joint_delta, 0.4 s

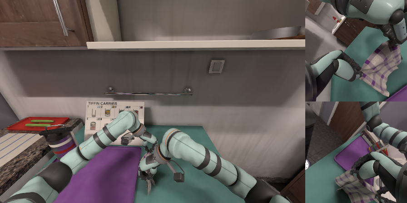R joints 61 27 -41 111 102 -99 19, 400 35 141, 0 0 -100, 0 100 0, 0, tips 14 36 103, 18 49 104, 4 43 105. L joints 66 32 -36 87 112 -98 -5, 519 31 142, 0 0 -100, -1 100 0, 0, tips 13 -27 104, 17 -40 105, 4 -40 105. Torso joints 222. Base. Camera 171 4 578, 90 4 -43, 4 -100 -1

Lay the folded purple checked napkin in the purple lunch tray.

R513392439464404515550500t500507497i500499500m500496498 L404600539609541493481501t501490497i500507497m500503498 B500500500
